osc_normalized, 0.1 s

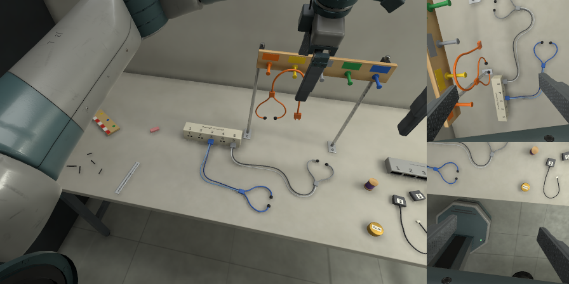R 483 -296 509, 0 0 -100, 0 -100 0, 128. L 648 -59 477, 26 1 -97, -96 -6 -26, 128. Camera 130 18 806, 61 17 -78, 27 -96 0

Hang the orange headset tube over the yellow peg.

done
